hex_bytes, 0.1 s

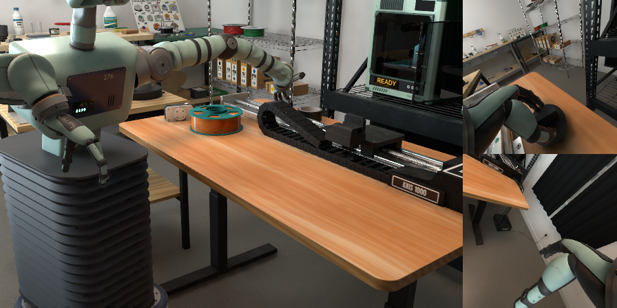R -272 340 832, 0 100 1, 88 1 -48, 81, tips 13 -11 103, 17 87 105, 3 90 105. L 225 502 1977, 36 91 19, 46 0 -89, 42, tips 13 -12 104, 18 -66 105, 3 -66 105. Base. Camera 1273, 0 34 94, 100 0 0

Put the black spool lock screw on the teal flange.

80080080080080080000080080080080080080080080080080080080080080080095B8017F1800800817800800817800800800800
